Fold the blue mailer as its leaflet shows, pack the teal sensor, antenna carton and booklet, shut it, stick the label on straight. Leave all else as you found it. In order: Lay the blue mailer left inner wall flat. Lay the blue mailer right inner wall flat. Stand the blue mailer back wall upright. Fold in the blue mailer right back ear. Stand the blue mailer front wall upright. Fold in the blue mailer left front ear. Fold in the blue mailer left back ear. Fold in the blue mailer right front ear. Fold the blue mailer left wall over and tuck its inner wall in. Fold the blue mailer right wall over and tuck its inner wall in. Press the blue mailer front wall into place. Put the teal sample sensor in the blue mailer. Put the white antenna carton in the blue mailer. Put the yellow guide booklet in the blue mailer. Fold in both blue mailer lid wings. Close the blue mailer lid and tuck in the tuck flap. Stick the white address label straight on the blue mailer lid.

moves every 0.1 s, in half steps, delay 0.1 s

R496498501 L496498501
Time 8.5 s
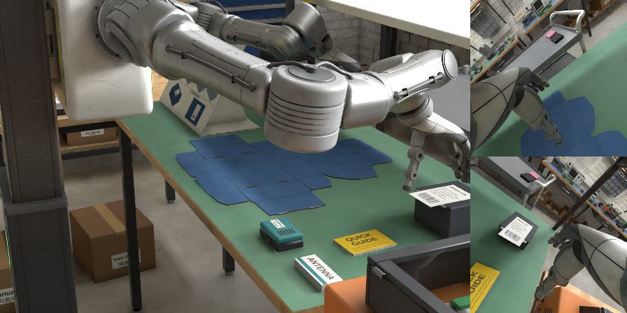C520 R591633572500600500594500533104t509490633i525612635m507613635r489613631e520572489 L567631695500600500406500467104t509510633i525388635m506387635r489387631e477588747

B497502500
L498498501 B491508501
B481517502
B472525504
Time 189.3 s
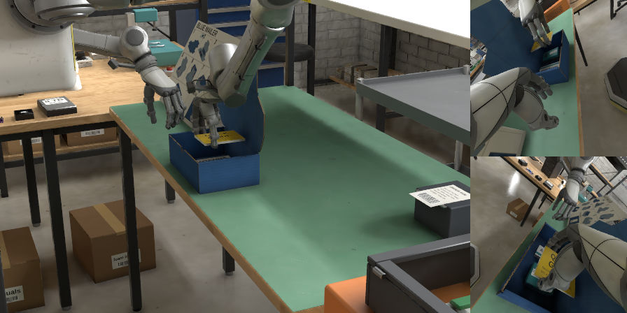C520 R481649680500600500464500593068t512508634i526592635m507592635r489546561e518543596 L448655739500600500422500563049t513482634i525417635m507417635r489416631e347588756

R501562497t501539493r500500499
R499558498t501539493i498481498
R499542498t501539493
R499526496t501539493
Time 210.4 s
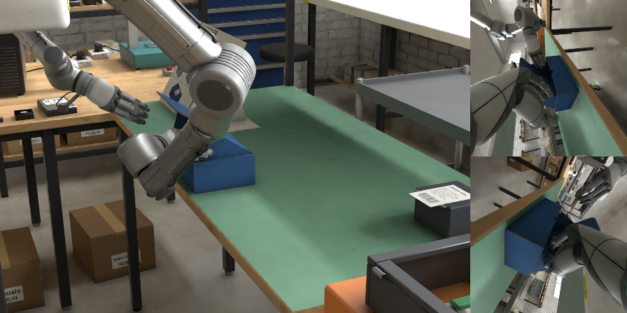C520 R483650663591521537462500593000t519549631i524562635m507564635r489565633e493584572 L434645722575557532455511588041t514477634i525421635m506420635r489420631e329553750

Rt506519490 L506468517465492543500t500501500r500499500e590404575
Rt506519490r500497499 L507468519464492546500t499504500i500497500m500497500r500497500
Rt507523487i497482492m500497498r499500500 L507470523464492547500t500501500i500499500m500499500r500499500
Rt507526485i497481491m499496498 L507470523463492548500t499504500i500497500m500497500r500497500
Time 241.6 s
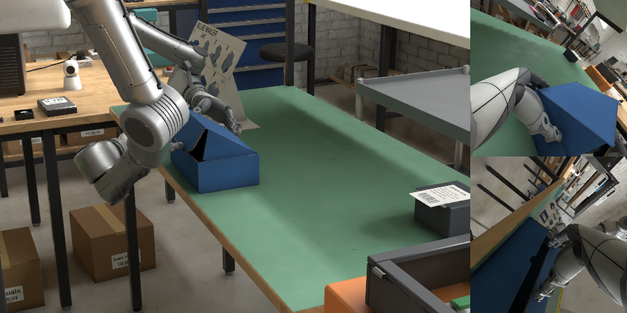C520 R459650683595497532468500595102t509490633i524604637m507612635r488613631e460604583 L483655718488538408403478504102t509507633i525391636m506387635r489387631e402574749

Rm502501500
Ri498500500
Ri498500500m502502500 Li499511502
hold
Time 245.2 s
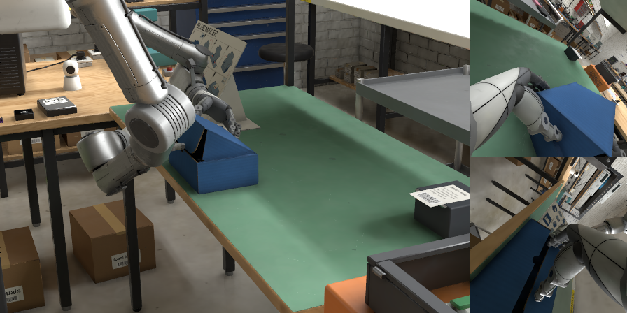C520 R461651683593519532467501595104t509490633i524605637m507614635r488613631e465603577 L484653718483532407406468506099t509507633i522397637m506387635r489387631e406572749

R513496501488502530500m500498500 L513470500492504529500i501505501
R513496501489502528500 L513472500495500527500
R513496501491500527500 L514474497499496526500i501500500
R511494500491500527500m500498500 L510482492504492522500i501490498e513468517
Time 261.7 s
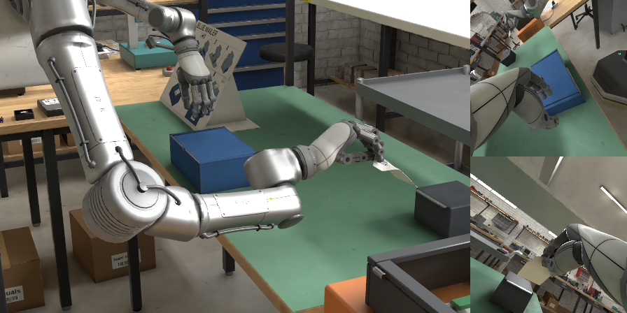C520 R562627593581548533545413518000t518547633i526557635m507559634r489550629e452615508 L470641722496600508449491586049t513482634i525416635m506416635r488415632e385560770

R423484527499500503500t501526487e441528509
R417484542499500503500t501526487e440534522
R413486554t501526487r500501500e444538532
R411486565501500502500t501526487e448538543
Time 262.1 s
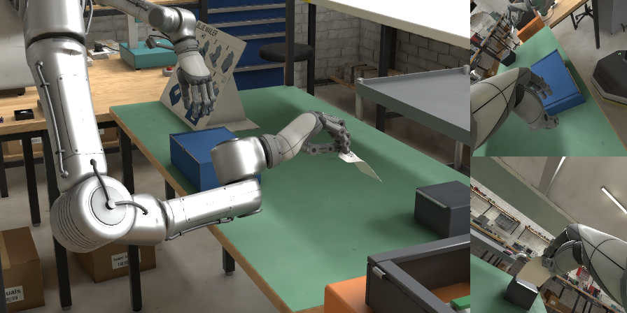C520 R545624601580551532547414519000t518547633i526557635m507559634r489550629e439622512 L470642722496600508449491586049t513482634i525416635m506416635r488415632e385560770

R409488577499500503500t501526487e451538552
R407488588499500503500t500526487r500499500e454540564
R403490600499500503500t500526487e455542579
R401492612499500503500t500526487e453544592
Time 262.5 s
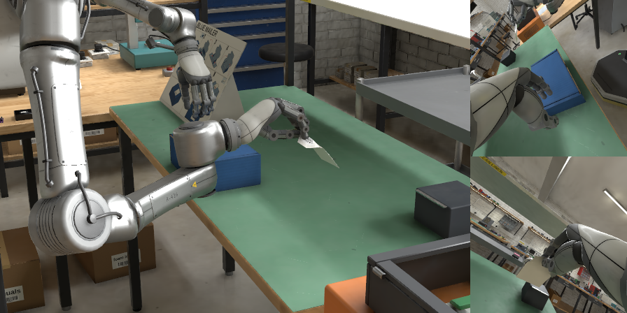C520 R526622618579553531549415519000t518547633i526557635m507559634r489550630e428630524 L470642722496600508450491586049t513482634i525416635m506416635r488415632e385560770

R400492616499500503500t500526487r500501500e454540600
R417492604t500526487e462530591
R435494584501498502500t500526487e470518575
R446498572500498504500t500526487r500499500e496512557
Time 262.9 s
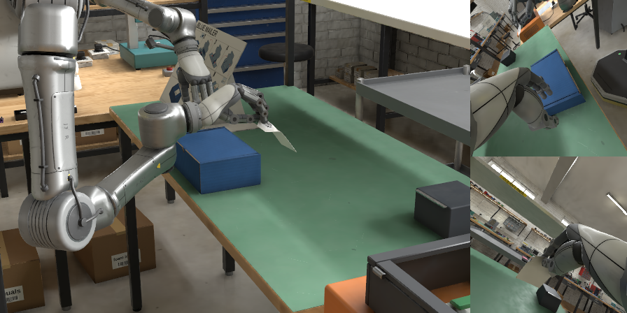C520 R508621640579554531550416520000t518547633i525557635m507559634r489551630e420637543 L470642723496600508449491586049t513482634i525416635m506416635r488415632e385560770

R447498569t500526487e533508541
R446498573t500526487e541506547
R446498578t499526487e513508563
R445498580499500503500t499526487r500501500e486508576
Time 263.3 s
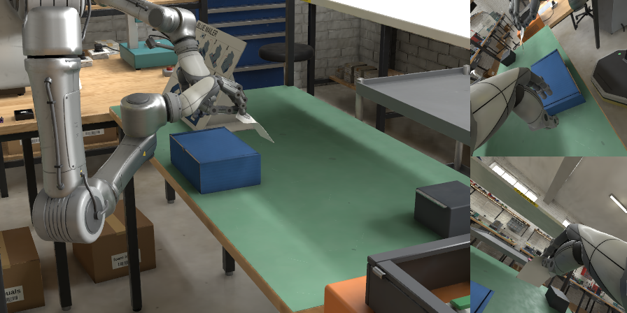C520 R499621653578555531551417520000t518547633i525557635m507559634r489550630e424638550 L471642722496600508450491586049t513482634i525416635m506416635r488415632e385560770

R444496583t499526487
R444496583t499525488
R445498582501498502500t499525488r500499500e485496578
R446498584t499525488e515494575
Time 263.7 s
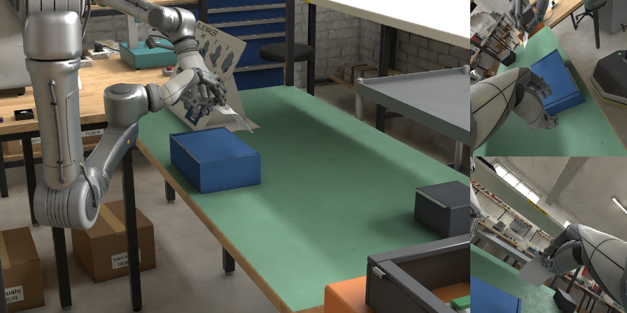C520 R486621673577556530552417520000t518547633i525557635m507559634r489551630e419639570 L470642723496600508449491586049t513482634i525416635m506416635r488415632e385560770

R450496578499498503500t499526487e543492569
R469498548t499526487r500501500e538494545
R487498516t499526487e518496519
Rt499526487
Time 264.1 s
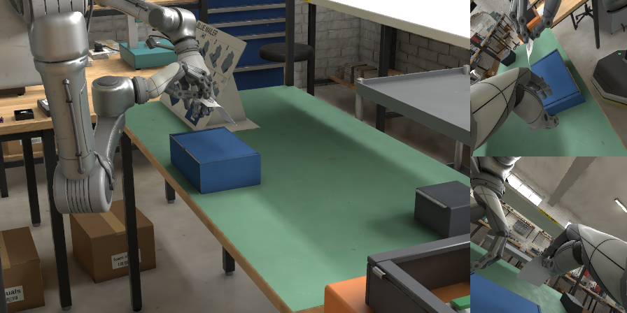C520 R479621684577557530553418521000t518547633i525557635m507559634r489551630e425638579 L471642723496600508450491586049t513482634i525416635m506416635r488415632e385560770

Rt498525488r500499500
Rt498525488
Rt498525488
R502500499t498525488r500501500
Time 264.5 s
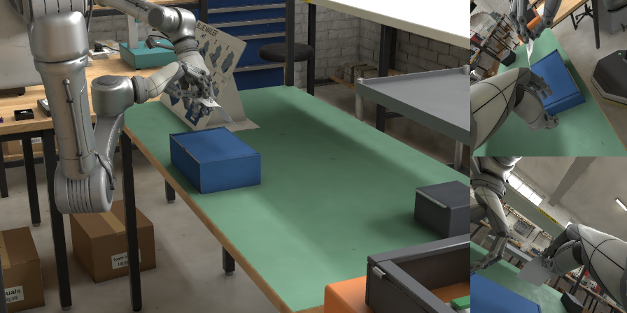C520 R479620684576557530553418521000t518547633i525557635m507559634r489550630e425638579 L470642722496600508449491586049t513482634i525416635m506416635r488415632e385560770

Rt498525488
R501500497t498525488
Rt498525488r500499500
Rt498525488
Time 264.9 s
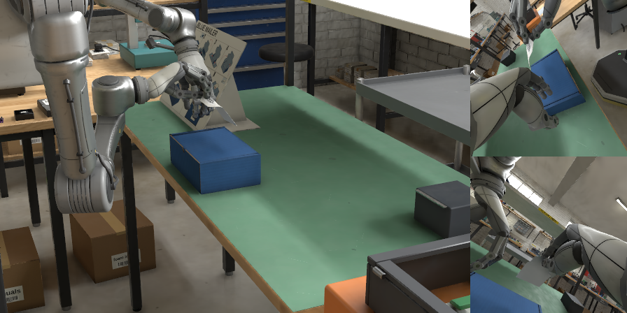C520 R479621684576557530553418521000t518547633i525557635m507559634r489551630e425638579 L470642722496600508449491586049t513482634i525416635m506416635r488415632e385560770

Rt498525488
R504504499501502504500t498525488r500501500e508500505
R511518502505504507500t497525488e525498510
R517528506505506509500t497525488e539496513
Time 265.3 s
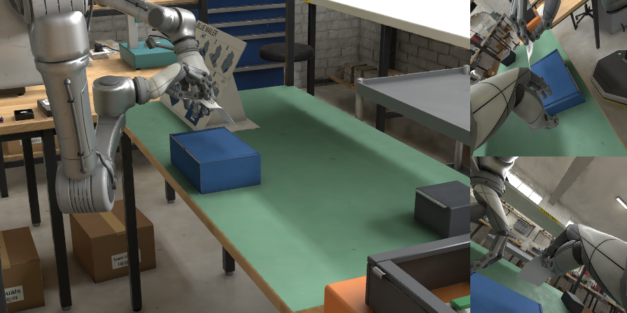C520 R480623685575559530555419519000t518547633i525557635m507559634r489551630e427637580 L470642722496600508449491586049t513482634i525416635m506416635r488415632e385560770

R520530508504506509500t497525488r500499500e544494514
R521530505504506511500t497525488m499491496e542492514
R521530505504506511500t497525488e539492513
R514524503503504507500t497525488r500501500e532492511
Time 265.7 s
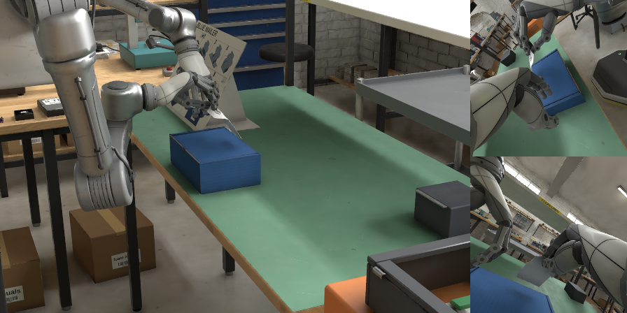C520 R484629686573562529561422515000t518547633i525557635m506559634r489550630e434637582 L470642723496600508449491586049t513482634i525416635m506416635r488415632e385560770

R506510500501502504500t497525488m500492495e516496509
R501500497t497525488
Rt497525488r500499500
Rt496525488
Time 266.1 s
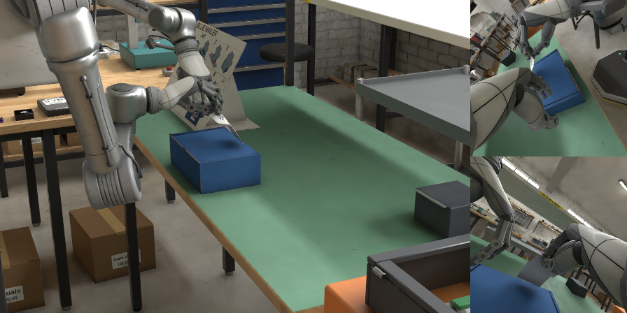C520 R486631687571564529563424513000t518547633i525557635m507559634r489551630e438636583 L470642722496600508449491586049t513482634i525416635m506416635r488415632e385560770

Rt496525488m499492496
Rt496525488r500501500
R497500497500496500500t496525488
R495502498498492501500t496525488
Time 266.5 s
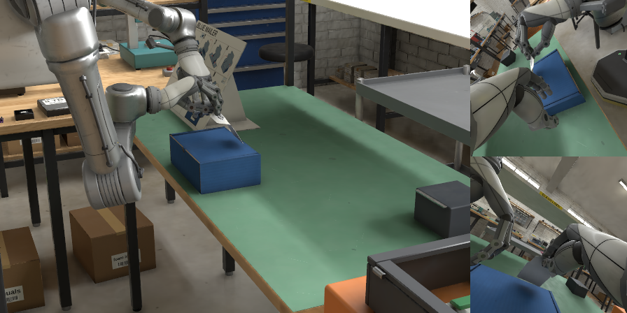C520 R485631687571564529563424514000t518547633i525557635m506559634r489551630e438636583 L470642723496600508449491586049t513482634i525416635m506416635r488415632e385560770

R494502496498490501500t496525488r500499500
R496504495500492500500t496525488
R497510497t496525488 L500494496503502503500
R499516498t496525488r500501500 L505492490508504504500
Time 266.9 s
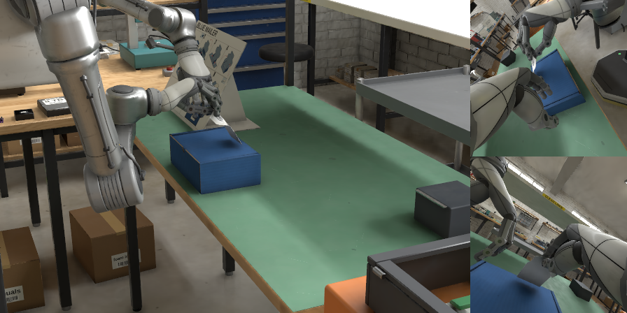C520 R485632687569564532562424518000t518547633i525557635m506559634r489550630e439636580 L470642722496600508450491586049t513482634i525416635m506416635r488415632e385560770

R497520497500498500500t495524488 L515488477510506505500
R492524495t495524488 L528484462510508505500
R484528491499500503500t495524488r500499499 L542482446510508505500
R479530489t495524488 L554480433510508505500
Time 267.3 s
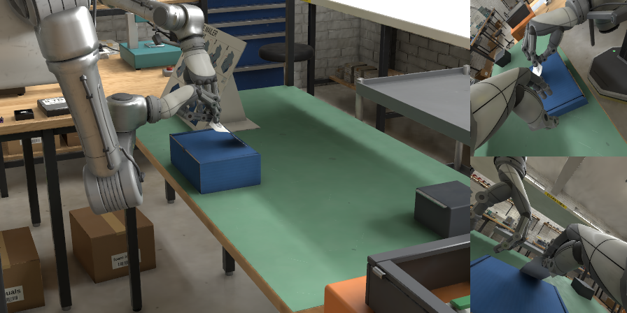C520 R484637687569564533562424519000t518547633i525557635m506559634r489551630e439636579 L475639718493599515454484587050t513482634i525416635m506416635r488415632e391561769

R476530488498500505500t495524488 L565476422510506505500
R477528489496500508500t495524488 L570474418508506505500
R479528491496500508500t495524488 L560478426508506504500
R479526491496500508500t495524488 L545482445505504502500
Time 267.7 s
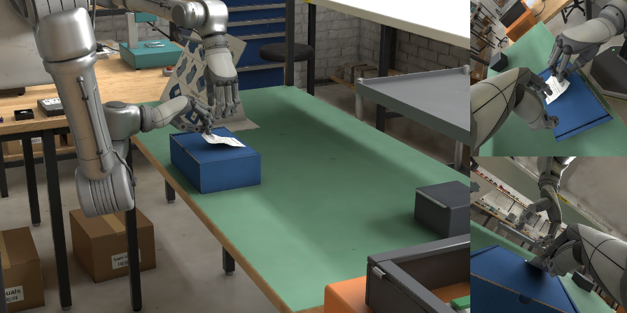C520 R479644685566568531565427520000t518547633i525556635m506559634r489550629e435637577 L488635703489597522459476588050t513482634i525416635m506416635r488415632e411567763

R485518493t494524488 L523490470
R490508495499500503500t494524488e502500499
Rt494524489 L497498499
Rt494524488
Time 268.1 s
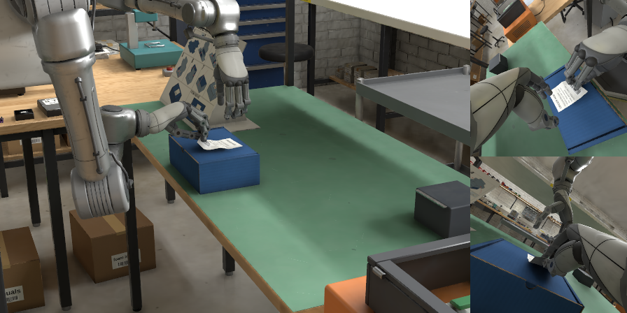C520 R476647684565570530567429521000t518547633i525556635m506560634r489551629e433638576 L492633698489597523460474588050t513482634i525416635m506416635r488415632e420568759

Rt494524488
Rt494524488
Rt494524489
Rt493524489m500491496
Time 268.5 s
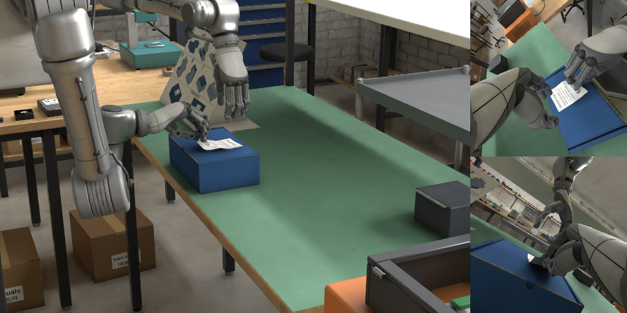C520 R477647684564570530567429521000t518547633i525556635m506560634r489551629e433638576 L493633698489597523460474588050t513482634i525416635m506416635r488415632e420568760

Rt493524489 L499498498
Rt493524489r500499499
Rt493524488 L501498497
Rt493524488
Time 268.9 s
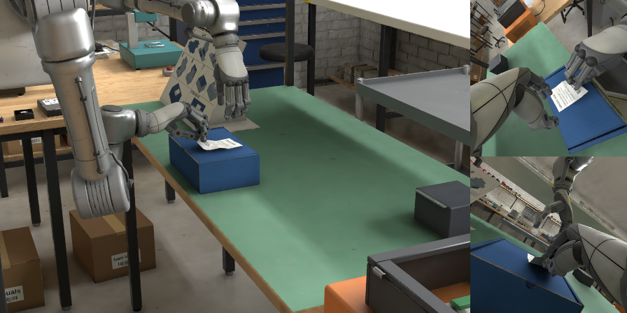C520 R477647684564570530567429521000t518546633i525556635m507559634r488551629e433638576 L493633698489597523460475588050t513482634i525416635m506416635r488415632e420568759

Rt493524488
Rt493524489
Rt493524489 L483510511
Rt493524489i496481491 L453534535
Rt493524489 L433550549
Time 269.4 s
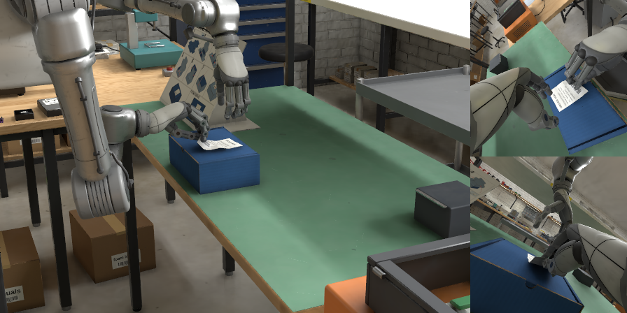C520 R477647684564570530568429521000t518546633i525556635m507559634r488551629e433638576 L491635700489597523460474588050t513482634i525416635m506416635r488415632e416569761

Rt494524488 L435550548
Rt494525488i498480490m499492496 L455542534
Rt494525488 L477536517
Rt494525488 L493530503
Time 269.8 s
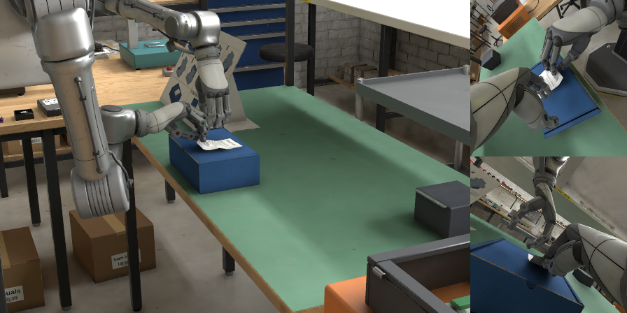C520 R476647684564570530567429521000t518546633i522556635m507559634r488550628e434638576 L480644708489597523460475588050t513482634i525416635m506416635r488415632e406570764

Rt493525488i497482491 L497524499
R501498497t493525488 L499518496
R502494499502500499500t493525488 L497510497
R507488502503500497500t493525488i497481490r500501501 L499504498
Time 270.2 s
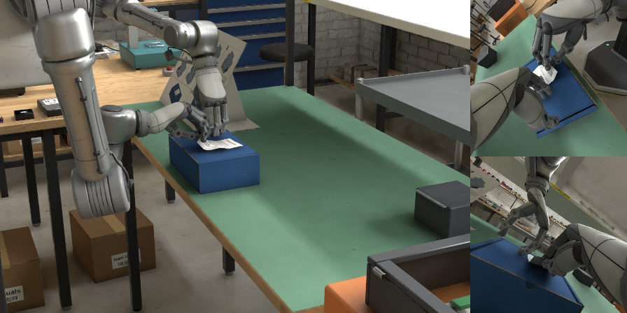C520 R477647684564570530568429521000t518546633i523556635m507559634r488550628e434638576 L479650709489597523460475588050t513482634i525416635m506416635r488415632e404573764

R515478505502500495500t493525488 L499502498502500499500
R522472507504500492500t493525488
R522470507t493525488i496484492
R517476504502500495500t493525488r500499500 Lm501500501
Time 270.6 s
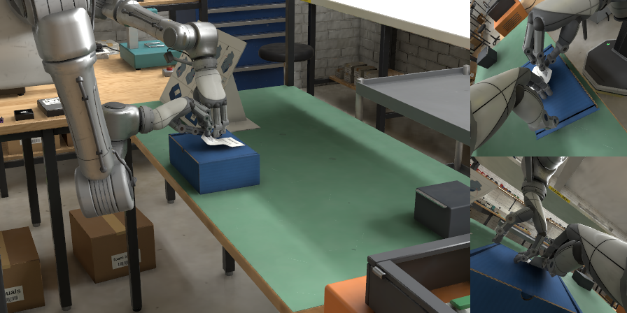C520 R480643685567567531565426520000t518546633i526555635m507559634r488551629e437637577 L479650709490597523460475588049t513482634i525417635m506416635r488415632e404573763

R510482503t493525488
R504490500501500497500t493525488i498480490
R501494497t493525488i499479489m499494497
Rt493525488i498479490 Li500499501
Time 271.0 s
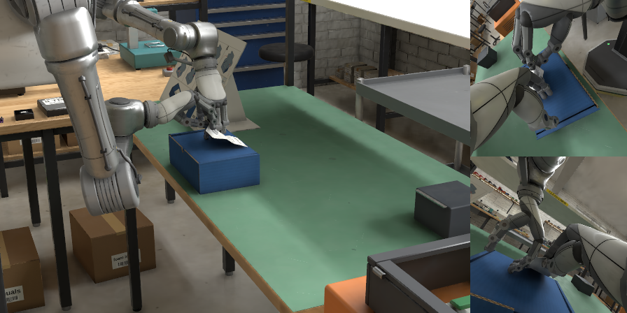C520 R482640686568566532563425519000t518546633i523556635m507558633r488550629e438637578 L479650709490597523460475588049t513482634i525417635m507417635r488415632e404573763

Rt493525488i497482492r500499500 Li500498501
Rt493525488i496483492m500492496 Lm500499500
R502492499502500499500t493525488 Li500498500
R508480504501500497500t493526488i497481490r500501500
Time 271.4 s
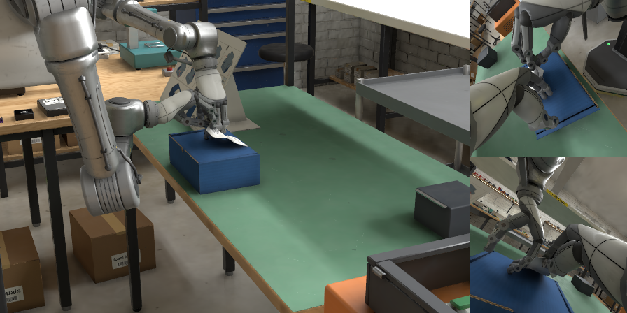C520 R482640686568566532563425519000t518546633i523556635m506558634r488550629e438637578 L479650709490597523460475588049t513482634i525417636m507417636r488415632e404573763

R510470505501502497500t493526488i494487494
R508466504t492522490i493490496r501500500
R503470503501504497500t493516493i495491496m499495498r500501501e510496515 L496500501
R501480502501506497500t493516493i495487494e515494518 L495500504i501498500
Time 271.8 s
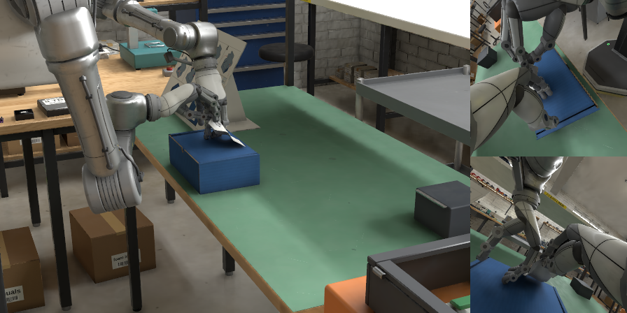C520 R484635687569565532563424518000t518547633i527557636m507558634r489550629e438636580 L479650709490597523460475588049t513482634i525417635m507416635r488415632e404573763

R498488501500506500500t493516494i496484493e515494518 L496492506i501498500
R498494501500506500500t493516493e513494517 L496480508
R498496501500506500500t494516493e510494515 L507468502i500501500
Rt494517493i496486494 L521464492
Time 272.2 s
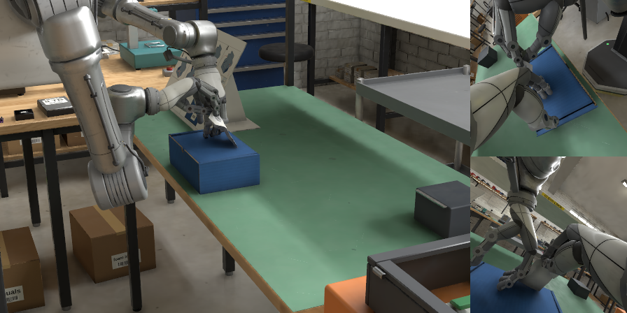C520 R485632688571564529563423515000t518546633i526557636m506558634r488551630e442635584 L479648710489597523460474588050t513482634i525415636m507416635r488415632e404570764

Rt494517493 L539458483
Rt494517493 L549450477i499501500
Rt493519492i497483492r500499500 L555440475
Rt494523489i497480490 L555434475500500500500
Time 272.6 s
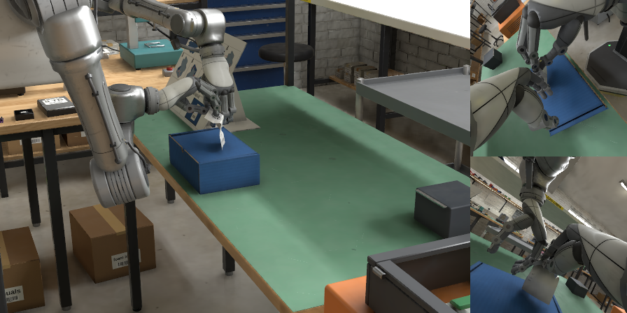C520 R485632687572564528563424514000t518545634i524558636m506556633r488551630e442635584 L485641708490597524460474588048t513482634i525419636m507416635r488415632e410569763

Rt494524489m500495498 L541448483i500499500
Rt494524489m500495497r500501500 L520472490
Rt494525488i496483492m500493496
Rt494525488i496484492
